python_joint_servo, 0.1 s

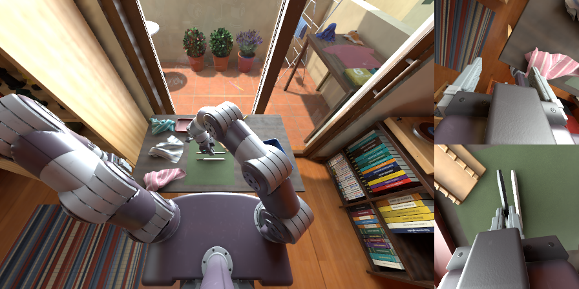R joints -39 46 21 78 -18 47 142, 417 32 48, -1 -30 -96, -100 0 1, 12. L joints 54 16 25 110 0 29 -36, 262 463 131, 0 0 -100, 30 -95 0, 94. Torso joints 703. Base. Head 0 57. Camera 12 2 765, 54 0 -84, 0 -100 0
right.servo_j([-0.674, 0.811, 0.361, 1.366, -0.315, 0.823, 2.483])
right.gripper.move(0.012)
left.servo_j([0.934, 0.281, 0.438, 1.913, -0.006, 0.504, -0.624])
left.gripper.move(0.094)
torso.move(0.703)
base.move(0.000, 0.000, 0.000)
head.move(0.000, 1.001)

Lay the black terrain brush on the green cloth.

right.servo_j([-0.674, 0.818, 0.363, 1.363, -0.316, 0.817, 2.484])
right.gripper.move(0.010)
head.move(-0.002, 1.001)
